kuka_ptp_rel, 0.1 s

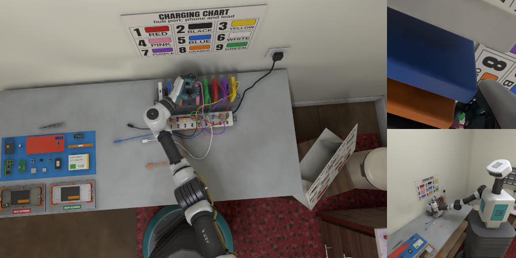R joints 42 12 32 -79 -69 31, 550 -532 1007, -45 -85 -26, 85 -50 16, 0, tips 15 36 105, 18 56 108, 7 45 62, -10 43 56, -22 42 51. Torso joints 430. Base. Camera 283 -297 2091, 14 -10 -99, -63 -78 -1

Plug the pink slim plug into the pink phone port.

PTP_REL {A1 0.11, A2 -0.02, A3 -0.49, A4 -0.17, A5 0.07, A6 0.39}
